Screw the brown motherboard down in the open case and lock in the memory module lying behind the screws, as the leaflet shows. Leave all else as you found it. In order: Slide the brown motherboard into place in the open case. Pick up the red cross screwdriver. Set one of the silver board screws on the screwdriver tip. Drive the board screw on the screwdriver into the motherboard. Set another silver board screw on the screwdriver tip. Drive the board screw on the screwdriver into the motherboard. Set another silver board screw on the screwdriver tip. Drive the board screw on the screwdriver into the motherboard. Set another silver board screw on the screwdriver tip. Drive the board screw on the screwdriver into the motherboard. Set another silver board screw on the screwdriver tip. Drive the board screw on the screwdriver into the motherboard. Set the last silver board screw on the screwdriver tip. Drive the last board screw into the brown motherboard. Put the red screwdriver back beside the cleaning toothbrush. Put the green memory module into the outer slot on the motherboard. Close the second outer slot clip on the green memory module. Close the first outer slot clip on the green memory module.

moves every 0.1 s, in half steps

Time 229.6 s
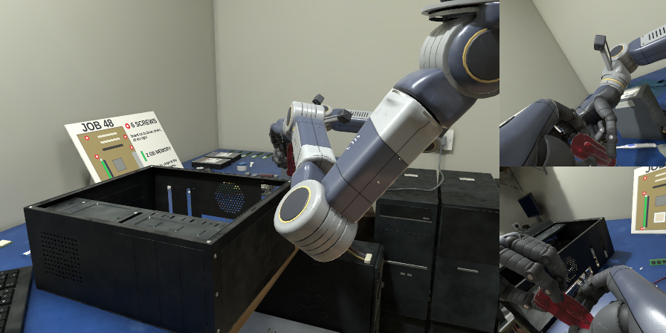C513 R529562516500553415400500501022t515528624i524566625m506564625r490543556l478542551e628545533 L530552508503583556521554419023t515470623i522431626m504432625r487438621l472436609e526553385

hold
R502500496t502513496i498492498m500495498 Lt505464484i499526491
Rt500499500i500499500m500499500
Rt500498500i500501500m500501500 Lt505466484m501512496
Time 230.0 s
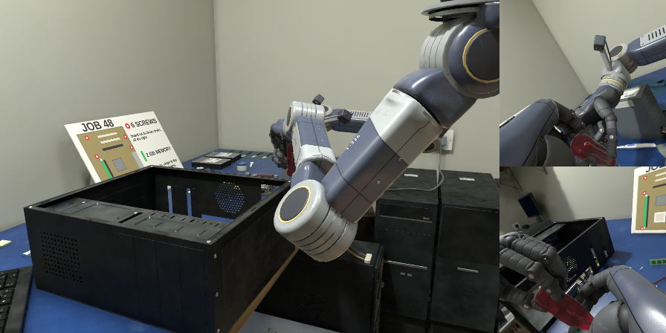C513 R529562516500553415400500500024t514527624i524567625m506564625r490543556l478542551e628545533 L530552507503583556521554418024t515470624i521431626m504432625r487438621l472436609e526553385

Rt500498500i500503500m500503500 Lt504467485i499525491
Rt500497500i500504500m500504500 Lt504469486i499524492m500511496
Rt500492500i500508500m500508500r500499502l500499501 Lt503470487i500523492
Rt501493500i500506500m500508500r500500504l500499503
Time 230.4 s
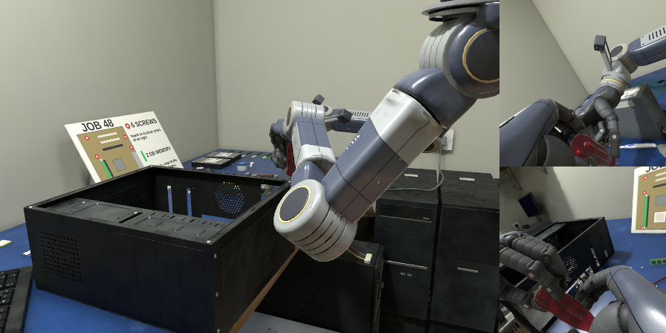C513 R529562516500553415400500500036t514521624i524573625m506571625r490542557l478541552e628545533 L530552508503583556521554418023t516470624i521431626m503433625r487438621l472436609e526553385

Rt501496500r500499504l500499503 Lt503471488m501510497
Rl501498506 Li499522493
Rr500497504l500500503 Li498522493
Rr500498504l500501503 Lt503472489
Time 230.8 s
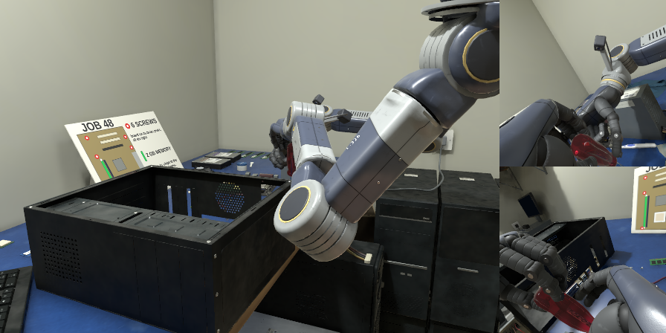C513 R529562516500553415400500500042t515518624i524575625m506575625r490540562l478540557e628545533 L530552508503583556521554418024t516470624i521431626m503433625r487438621l472436609e526553385

Rr500499505l500500502 Lt503473489i498521493
Rr500500502l501500501 Lt502474490m501509496
Rr500500502l501499501
Lt502473489
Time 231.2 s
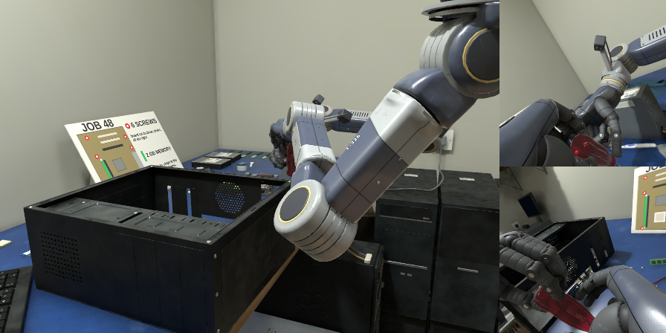C513 R529562516500553415400500500042t515518624i524575625m506575625r490540566l479540559e628545533 L530552508503583556521554418024t516471624i521431626m503433625r487438621l472436609e526553385

R502492505 Lt502471489i500522493m501510497
R502484522l500499501 Lt503469487i500523492m501510496
R501478532 Lt503468486i499524492m501511496
R502476535 Lt503468487
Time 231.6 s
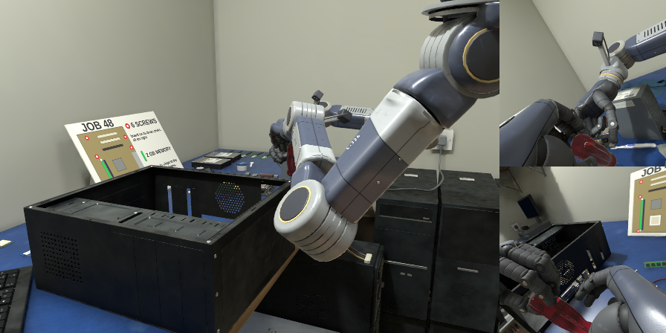C513 R529558522500553415400500501042t515518624i524575625m506575625r490540566l478539560e627543535 L530552508503583556521554418023t516471624i521431626m504433625r487438621l472436609e526553385

R501476532 Lt503469487
R501480523
R502486513
hold
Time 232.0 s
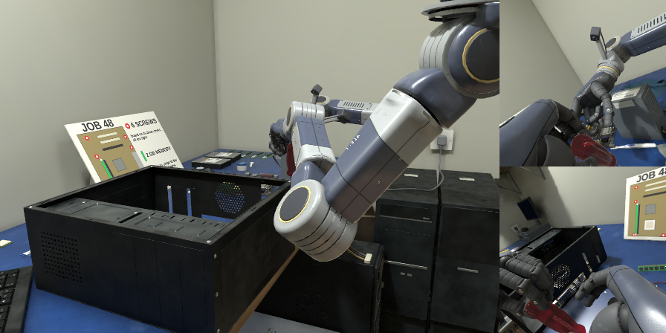C513 R529555527500553415400500500042t515518624i524575625m506575625r490540566l478539560e625540537 L530552508503583556521554418024t516471624i521431626m504433625r487438621l472436609e526553385

R501498498
Lt503470488i499523492m501510496
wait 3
Rt500497501i499504501m499496498
Rt500488502i497514502m499481487
Rt500477500i495524500m499473471
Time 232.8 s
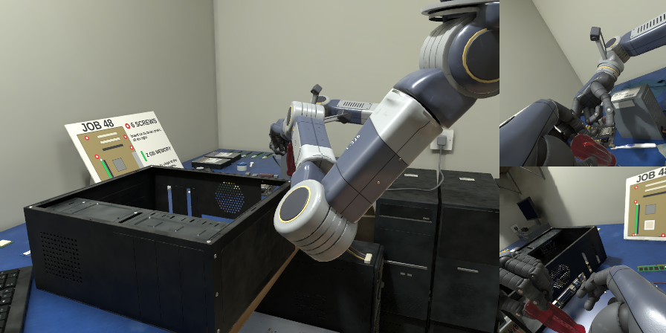C513 R529555527500553415400500500048t515511626i522585627m506562617r490540566l478539560e625540537 L530552508503583556521554418024t516471624i521431626m504433625r487438621l472436609e526553385

Rt500474498i495524498m500475457
Rt500481497i494516496m501487468
hold
Rm501499493
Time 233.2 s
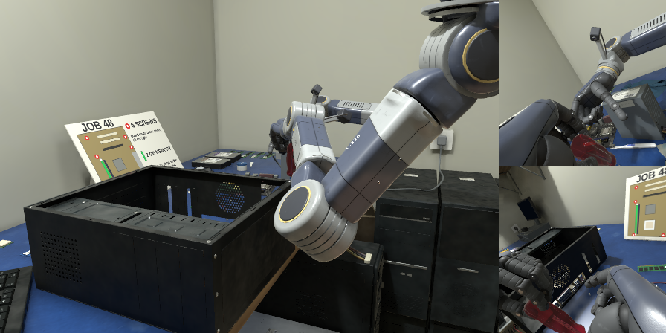C513 R529555527500553415400500500070t515489623i516605624m506543580r490540566l478539560e625540537 L530552508503583556521554418024t516471624i521431626m504433625r487438621l472436609e526553385

Ri499501500m500500495
hold
hold
hold
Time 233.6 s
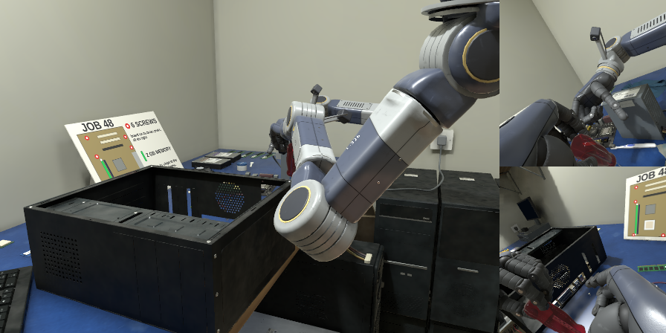C513 R529555527500553415400500500072t515488623i515606624m506543575r490540566l478539560e625540537 L530552508503583556521554418024t516471624i521431626m504433625r487438621l472436609e526553385

R489508494509500500500t500513502i500492502 L499480484e486486493
R475516492516500499500t500516500i500489502 L494460472500498500500
R464524488523500499500t500515498i500488501 L479448462496494500500
R456530486530502500500t500510493i500488495 L467440456491488500500
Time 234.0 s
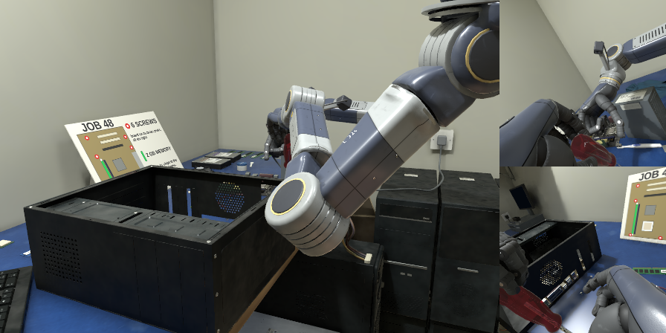C513 R523560526500564424400501501048t515505623i515593626m506543575r490540566l478539560e622538538 L526543501501584554524552418024t516471624i521431626m504433625r487438621l472436609e523549383

R448536482536502501500t501511485i500489490e468482506 L454434454490482502500t502470488m501511496
R442538481538502500500t501510486i501488483 L448434453488478501500
R440540480538502500500t501511489i501490487 L445434453488478501500
R440542480540502501500t501514495i501490492 L445434453488478501500
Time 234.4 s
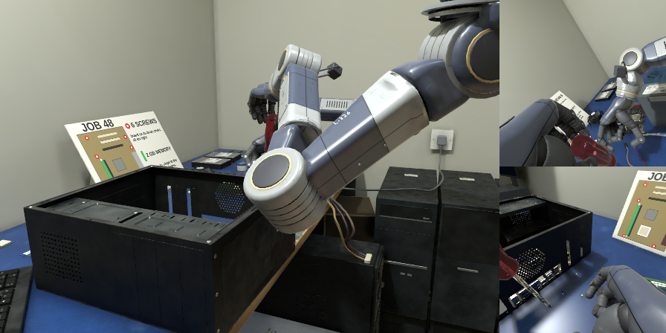C513 R510570523500583445400501502027t516518608i516577609m506543575r490540566l478539560e614535538 L514529491493589546537545419024t516471624i521431626m504433625r487438621l472436609e515540382

R442542481540502501500t501514498i501490498 L444436453487478500500e460436495
R442542481538502500500i501488499 L442442452487476500500e463434492
R442542481538502500500t500500499i501496498m500500499r500501499l501501499 L436452449487474500500e474444489
R445542480538502500500t499493500i500498500r500501500l501500500 L434464445486474502500e481452484
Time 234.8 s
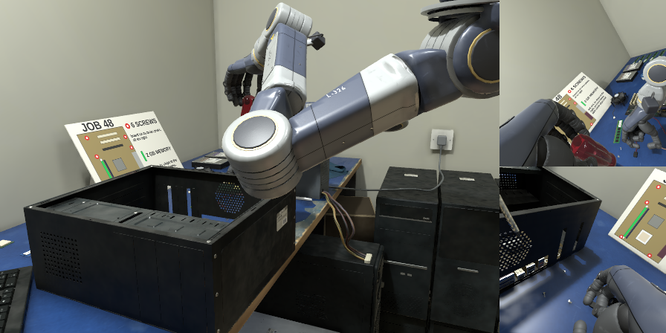C513 R497580520500596472400501503012t517528606i518567607m506543574r490540566l479539559e602531536 L500518480485593534552537423024t516471624i521431626m504433625r487438621l472436609e508527380

R450538483535502502500t500497500i500497501 L434472445486474502500
R456534484530500502500t500501500 L438476450486476502500
R464526488525500500500 L448478457488478501500
R471522491521502499500t500505500m500500501 L459482467490482502500
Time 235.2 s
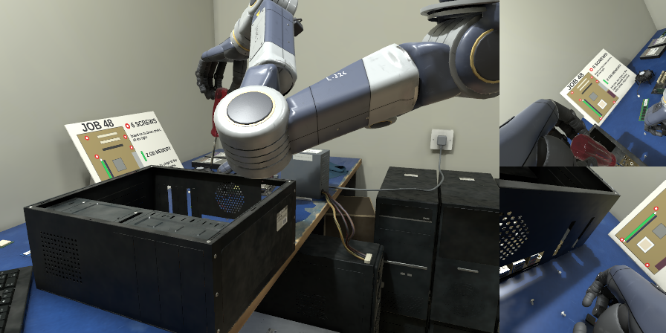C513 R487588518500600493400501503011t517527606i518564608m506543574r490541566l479539560e591528530 L486513469480595522565530430024t516471624i521431626m504433625r487438621l472436609e505519376

R479518493517502502500t501507498i502493497m500500499r500500499l500500499 L470486475490488502500
R486512493512500502500t502514494i503486492m500500497r500500497l500500498 L480490483493492501500
R495506497t500501500i500498499m500501500r500499500l500501500 L491492491497494501500
Rt500496502i499506503m500500502r500500501l500500501
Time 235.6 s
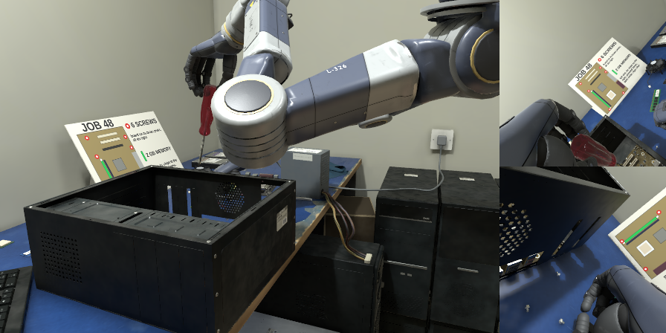C513 R483590517500600500400500503000t518536604i519556605m506544573r490540565l479539559e587527527 L482511465479596517569527433024t516471624i521431626m504433625r487438621l472436609e504515376

Ri498509505m500500502
R503498499i499505502m500500501
hold
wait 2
L504500500
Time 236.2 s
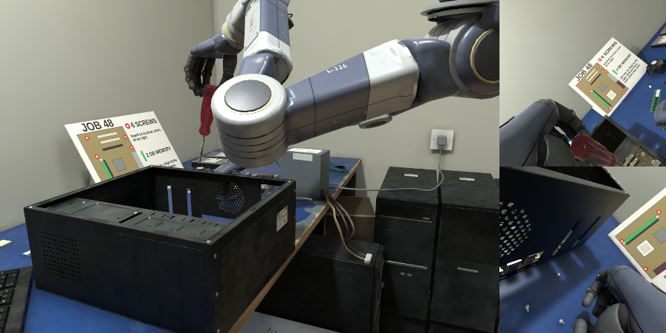C513 R483590517500600500400500503008t518530606i518563608m506544574r490540566l479539560e587527527 L482511465479596517569527433024t516471624i521431626m504433625r487438621l472436609e504515376

Lt501471489
L504498502
hold
hold
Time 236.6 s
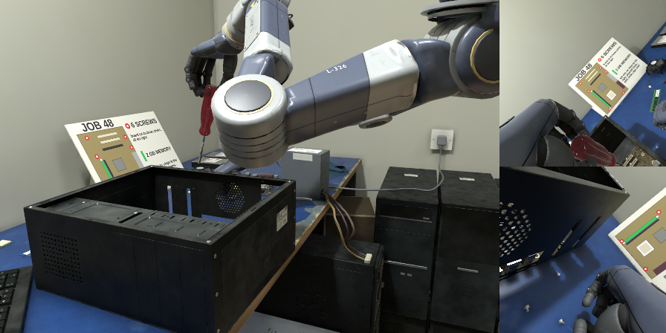C513 R483590517500600500400500503008t518530606i518563608m506544574r490540566l479539560e587527527 L482512466479596517569527433024t514471624i521432625m504433625r487438621l472436609e504515376

R504518500500504500500e494500495
R504538500500506500500
R504546500500506500500
R504544500500506500500
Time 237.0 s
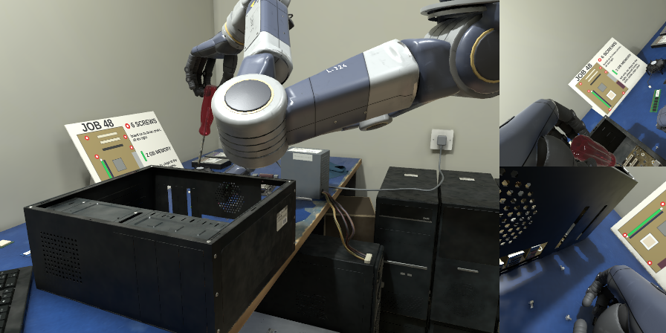C513 R484597517500600500400500507008t518530606i518563608m506544574r490540566l479539560e586529525 L482512466479596517569527433024t514471624i521432625m504433625r487438621l472436609e504515376

R503536499 Lt503471489i500521493m501510496
R503526499
R503512499
hold
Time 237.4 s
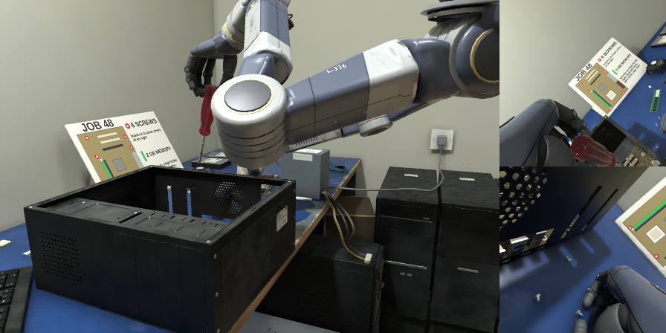C513 R484604517500600500400500508008t518530606i518563608m506544574r490540566l479539560e586532523 L482512466479596517569527433024t514472624i522432625m504433625r487438621l472436609e504515376

R503498499 Lt504472490
hold
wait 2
R504500500
hold
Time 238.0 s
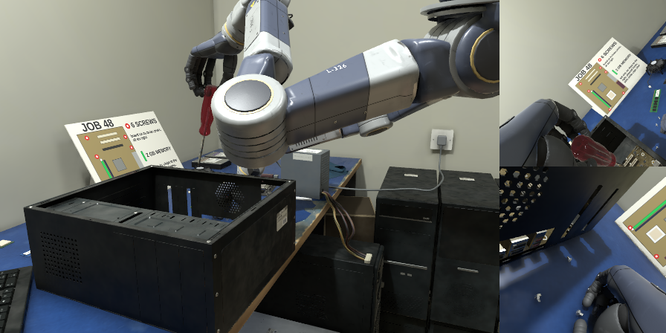C513 R484604517500600500400500508008t518530606i518563608m506544574r490540566l479539560e586532523 L482512466479596517569527433024t514472624i523433625m504433625r487438621l472436609e504515376

R503500499 Lt505472489
hold
hold
Rt500504500i500496500 Lt505470488i497521492
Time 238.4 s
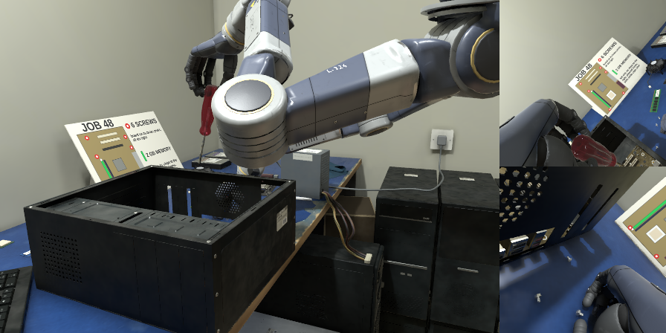C513 R484604517500600500400500508008t518530606i518563608m506544574r490540566l479539560e585532522 L482512466479596517569527433024t516472624i522432625m504434625r487438621l472436609e504515376

Rt500505500
Ri501495500
Ri501495500 Lt503469487i500522492
hold
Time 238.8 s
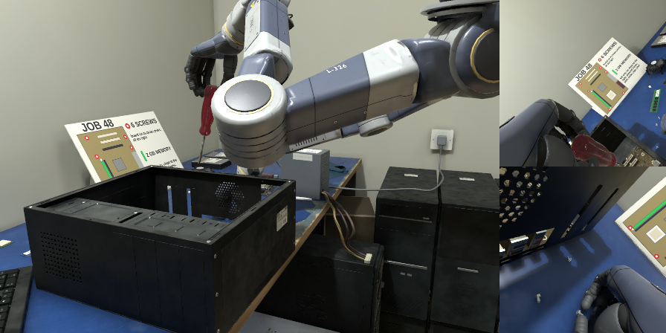C513 R484604517500600500400500508000t518535606i519557608m506544574r490540566l479539560e585532522 L482512466479596517569527433023t518472624i521432625m504434624r487438621l472436609e504515376

Rt500501500i500496500 Lt502468487i500523492m501510496
Rt500502500i500496500
Rt500502500i500496500
Rt500503500i501496500
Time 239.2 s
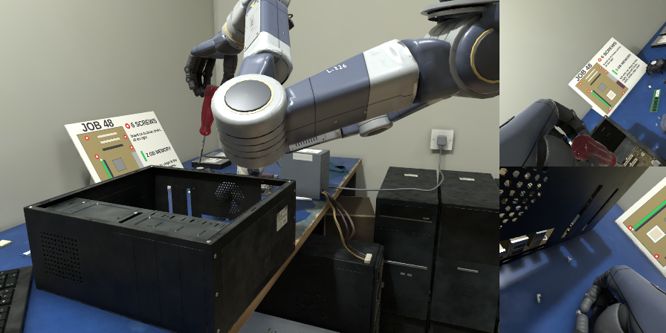C513 R484604517500600500400500508000t518537606i519553607m506544574r490540566l479539560e585532522 L482512466479596517569527433023t518472624i521432625m504434624r487438621l472436609e504515376

R504500500t500503500 Lt501469488m500509496
Rt500504500i500498500
Rt500504500
R504502497t500501499
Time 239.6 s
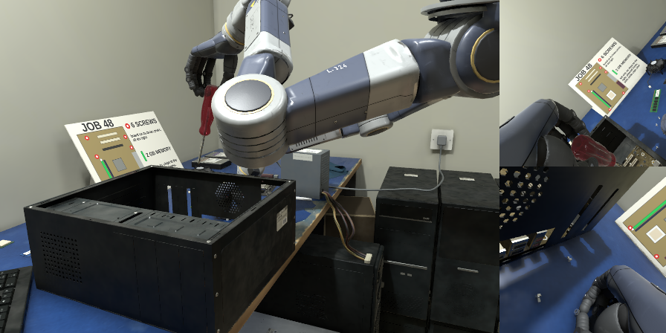C513 R484604517500600500400500508000t517540607i519552608m506544574r490540566l479539560e586532523 L482512466479596517569527433023t517472624i521432625m504434624r487438621l472436609e504515376

Rt501503498i501496498m500500497r500500497l500500498
Rl501500497
Rm500500497r500500497 Lt501470488i499522492
Rt500504498m500500497r500500497l501501497
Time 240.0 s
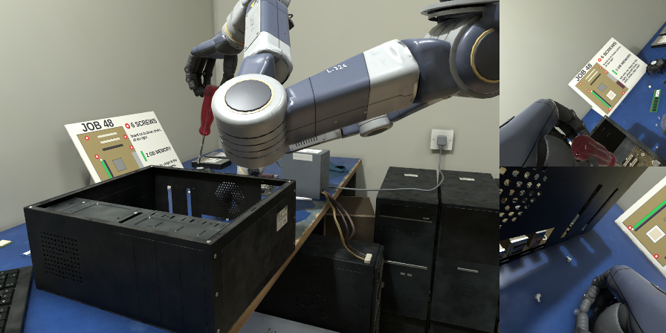C513 R484604517500600500400500508000t518539606i520551608m506544571r490540563l479539557e586532522 L482512466479596517569527433024t516472624i521432625m504434624r487438621l472436609e504515376

hold
Rm500500497r500500497l500500498
R503498499m500500497r500500497l500500498
R503492499
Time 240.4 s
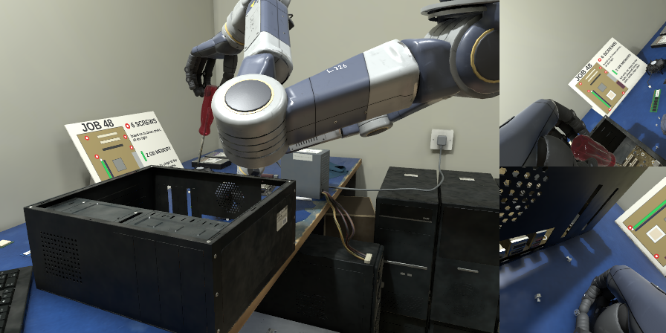C513 R484604517500600500400500508000t517539607i520551608m506544567r490540560l479540554e585532522 L482512466479596517569527433024t516472624i521432625m503434624r487438621l472436609e504515376

R504484497m500500497r500501498l500501498
R504474497
R504468500
R504454500m500501499r499501499l500501499
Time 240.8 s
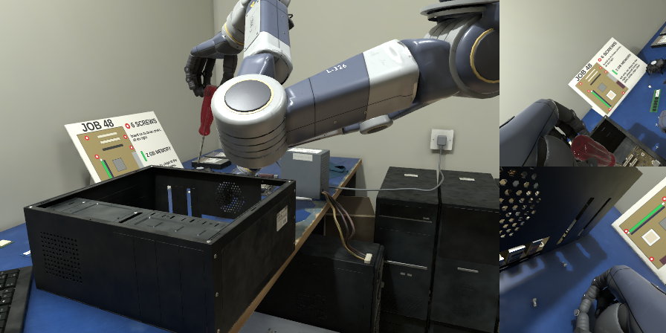C513 R484598517500600500400500508000t517539607i520551608m506544565r490541558l479540553e586531524 L482512466479596517569527433024t516472624i521432625m503434624r487438621l472436609e504515376

R503444499
R502462501
R503486499
hold
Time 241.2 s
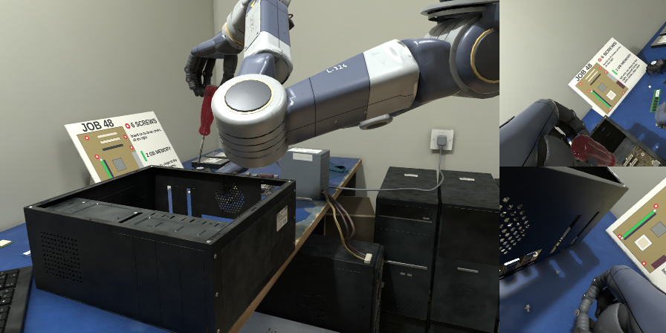C513 R484592517500600500400500508000t517539607i520551608m506545564r490542557l478541552e587528527 L482512466479596517569527433024t516472624i521432625m503434624r487438621l472436609e504515376

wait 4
R504500500
hold
hold
hold
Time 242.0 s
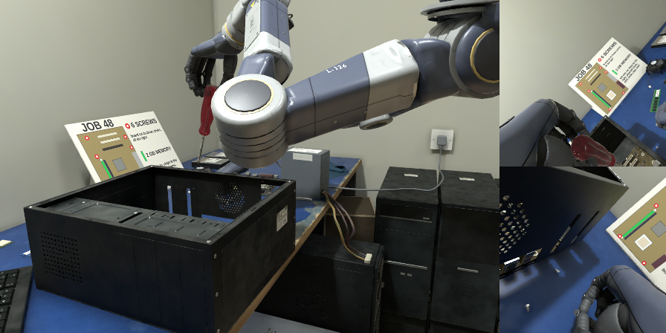C513 R484592517500600500400500508000t517539607i520551608m506545564r490542557l478541552e587528527 L482512466479596517569527433024t516472624i521432625m503434624r487438621l472436609e504515376

R513486496489500499500 L522494509501516503500
R526472493479498498500 L541490521500536504500
R538462493468498497500e528500524 L558488532498550508500
R545456492460498495500 L570486539497560510500
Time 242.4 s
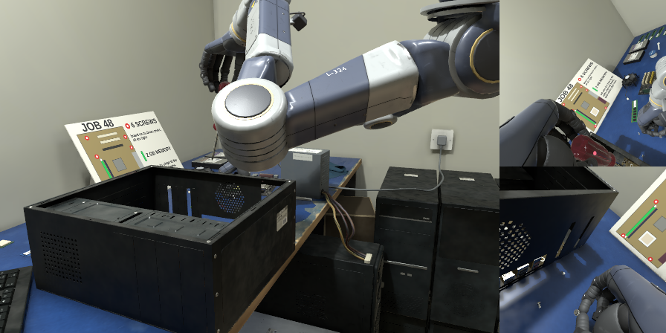C513 R490586515502598481400504507000t517539607i520551608m506545564r490542557l478541552e592529530 L491510471480596522545529416024t516472624i521432625m503434624r487438621l472436609e504517377

R550448490454498494500 L576484544498564508500
R555446486449498494500 L576484544498566508500
R556444484447498493500 L576484544497568510500e494490537
R553446485449498494500 L574484543497568510500
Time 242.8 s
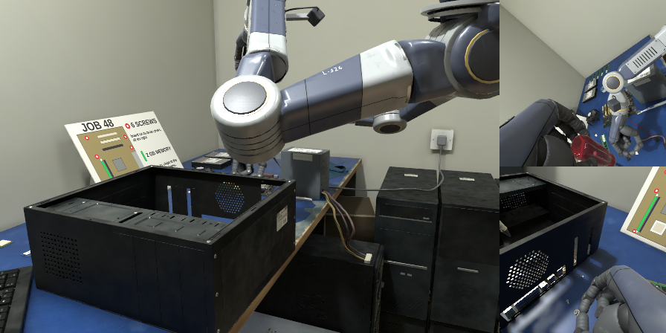C513 R501574511507584447401510503000t517539607i520551608m506545564r490542557l478541552e601532534 L508507482486595528495528404024t516472624i521432625m503434624r487438621l472436609e504516383

R550450486454496494500 L570490543498564508500
R546456486458496494500 L564500542498558508500
R538464488464498495500 L539520534497538505500
R530472491471498496500 L515540524499516502500
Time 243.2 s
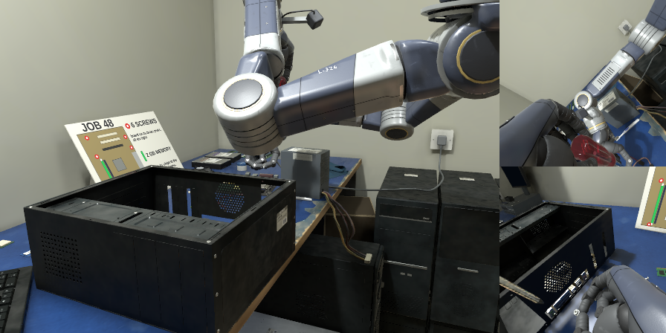C513 R510565508510567426401513498000t517539607i520551608m506545564r490542557l478541552e607536535 L519508490492595530462525411024t516472624i521432625m503434624r487438621l472436609e504515394

R523478491477498497500 L502540513
R517484493483500498500e506500501 L499530506
R510490494492500498500e502496501 L500514500
Re496498500
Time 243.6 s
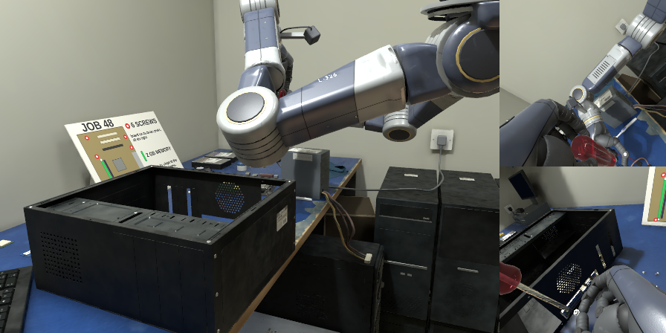C513 R513561507512557418401515496000t517539607i520551608m506545564r490542557l478541552e609537535 L519515492493595530460525412024t516472624i521432625m503434624r487438621l472436609e505520395

hold
L503498499
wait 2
R502500496
hold
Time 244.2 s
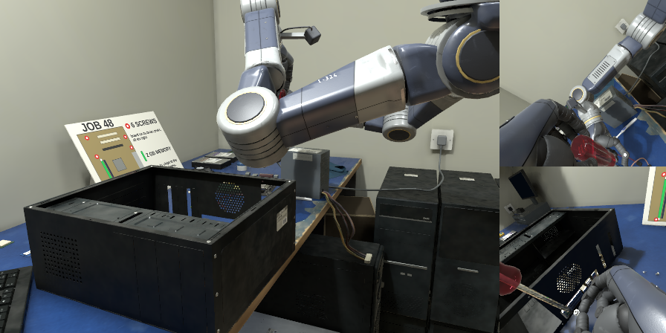C513 R513561506512557418401515496000t517539607i520551608m506545564r490542557l478541552e609537535 L519515492493595530460525412024t516472624i521432625m503434624r487438621l472436609e505520395

hold
hold
L498502495
L497504494
L497504496
